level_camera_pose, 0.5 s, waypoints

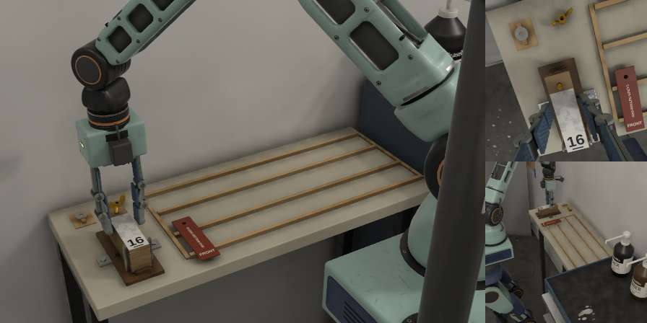R -209 664 930, 1 100 0, 88 -1 47, 44. Base. Camera 738, 0 51 86, 100 1 0
R448666483501600500588499547044 B500500500

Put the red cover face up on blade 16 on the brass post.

R457661485501600501588499547044
